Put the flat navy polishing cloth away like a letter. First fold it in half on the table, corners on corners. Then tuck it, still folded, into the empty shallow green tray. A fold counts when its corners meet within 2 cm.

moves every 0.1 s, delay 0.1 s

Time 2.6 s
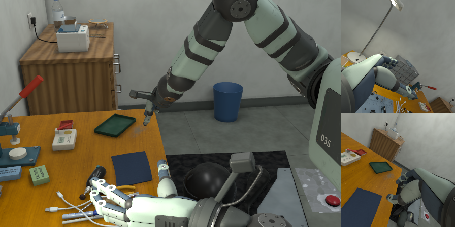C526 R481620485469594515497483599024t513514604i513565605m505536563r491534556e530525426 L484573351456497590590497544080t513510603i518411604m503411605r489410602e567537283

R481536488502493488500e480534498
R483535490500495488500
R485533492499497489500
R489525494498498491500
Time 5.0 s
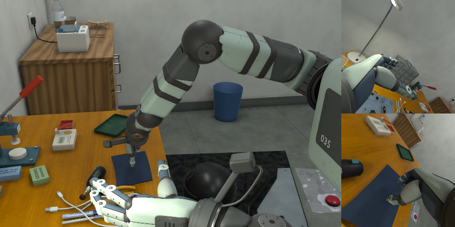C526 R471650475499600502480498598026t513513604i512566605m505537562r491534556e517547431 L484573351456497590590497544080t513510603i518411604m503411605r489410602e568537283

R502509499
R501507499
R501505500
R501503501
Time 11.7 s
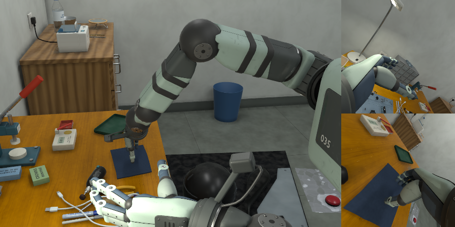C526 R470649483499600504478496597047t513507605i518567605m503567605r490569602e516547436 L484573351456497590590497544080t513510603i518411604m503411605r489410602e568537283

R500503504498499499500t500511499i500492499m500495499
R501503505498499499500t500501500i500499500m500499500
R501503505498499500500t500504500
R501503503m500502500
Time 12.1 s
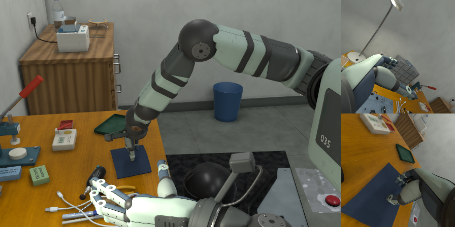C526 R470650485500600501477499597037t513513605i518563605m503564605r490566602e516548438 L484573351456497590590497544080t513510603i518411604m503411605r489410602e568537283

R501504502499500500500i500502500
R501505501
R501505500
R501505500
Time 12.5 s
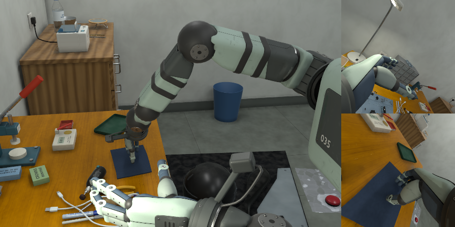C526 R470653485500600500477500597040t513513605i518565605m503565605r490566602e515549440 L484573351456497590590497544080t513510603i518411604m503411605r489410602e568537283

R501504500
R501503501
R501502501
hold
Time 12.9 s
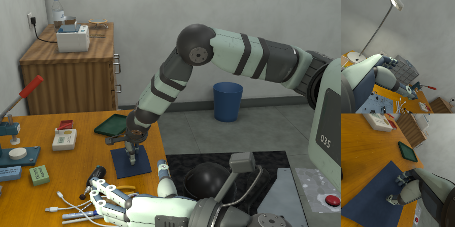C526 R470654485500600500477500597040t513512605i518566605m503565605r490566602e515550440 L484573351456497590590497544080t513510603i518411604m503411605r489410602e568537283

R501501500
Rt500501499
hold
Rt500503500i500498500m500498500r500498500
R501500502t500505500i500495500m500495500r500495500
R500499503r500495500
R500499504t500505500i500495500m500495500r500495500
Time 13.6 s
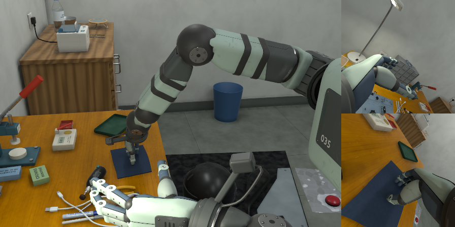C526 R470654486500600500477500597035t513515604i518563605m503563605r490563602e515551440 L484573351456497590590497544080t513510603i518411604m503411605r489410602e567537283

R500499503t500504500i500495500m500496500r500495500
R500499503t500504500i500495500m500496500r500495500
R500499503t500504500i500495500m500496500r500495500
R500499503t500504500i500495500m500496500r500495500
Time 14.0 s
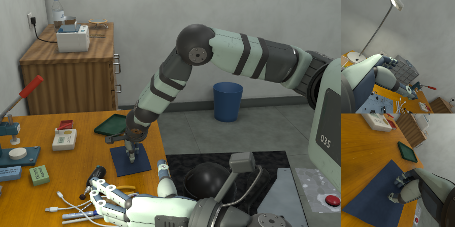C526 R469654487500600500477500597025t513519604i518557605m503558605r490557602e515551441 L484573351456497590590497544080t513510603i518411604m503411605r489410602e567537283

R500499503t500504500i500495500m500496500r500495500
R500500503t500504500i500495500m500496500r500495500
R500500503t500504500i500495500m500496500r500495500
R501499503t500504500i500495500m500495500r500494500
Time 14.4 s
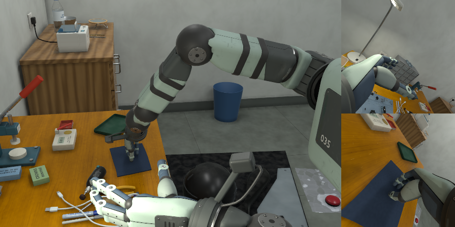C526 R469654488500600500477500597016t513524604i518551605m503553605r490551602e514551441 L484573351456497590590497544080t513510603i518411604m503411605r489410602e568537283

R501499503t500505500i500495500m500495500r500494500
R500500503t499505500i500494500m500495500r500494500
R500500503t499505500i500494500m500495500r500494500
R500499503t500505500i500494499m500495500r500494500
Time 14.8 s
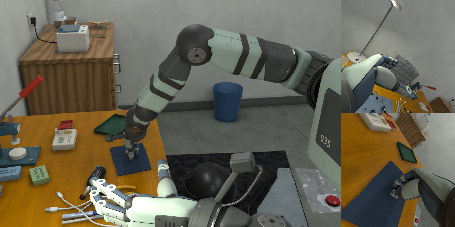C526 R469654489500600500477500597005t513529605i518545606m503547605r490544603e514551442 L484573351456497590590497544080t513510603i518411604m503411605r489410602e568537283

R500499503t500505500i500494498m500495500r500495500
Rt500505500m500495500
R501500502t500506500m500495500
Rt500507499m500496500
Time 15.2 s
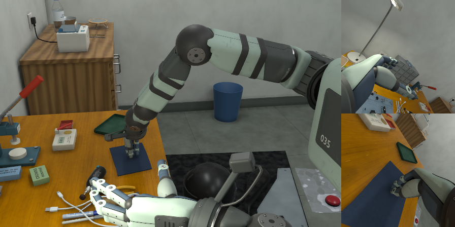C526 R468654490500600500477500597000t512532605i518541605m503541605r490539603e514551443 L484573351456497590590497544080t513510603i518411604m503411605r489410602e568537283

Rt500508499
Rt501507498i499499500m500498499
Rt501507498i499498500
Rt501508498i499495499m500497499
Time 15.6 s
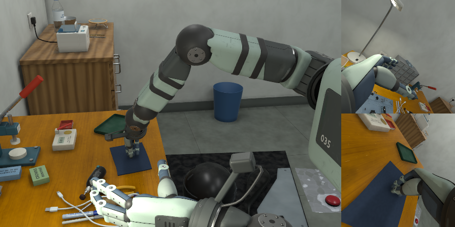C526 R468654490500600500477500597000t512535606i518543606m503540606r490538603e514551443 L484573351456497590590497544080t513510603i518411604m503411605r489410602e568537283

hold
Rt501507498i500495498m501498499
R501498500t501499500i500504501m500505500r499508501
R501496500t501486500i501516501m498520502r498522502
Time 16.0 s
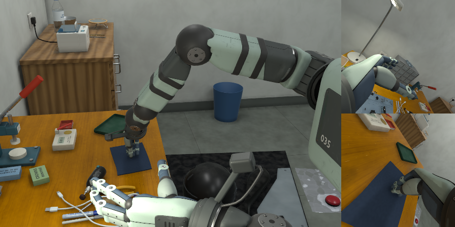C526 R468654490500600500477500597000t512535606i518541605m503539606r490539603e514551443 L484573351456497590590497544080t513510603i518411604m503411605r489410602e567537283

R501495500500499500500t501480499i501523500m499526501r500524500
R501495500t500480498i500520499m501518499
R501496500t500487499m502511498r502507498
R501498499500499500500r501505499
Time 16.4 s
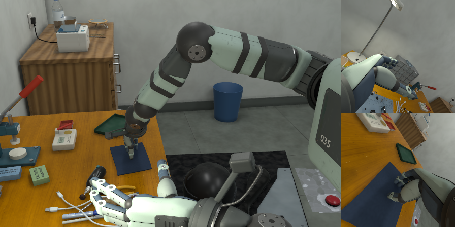C526 R468652490500600500476500597033t513517605i518562606m503562606r489562603e515550443 L484573351456497590590497544080t513510603i518411604m503411605r489410602e568537283

Rt500498500
R501499499500499500500i500501500
R502499499
R502499499500499500500
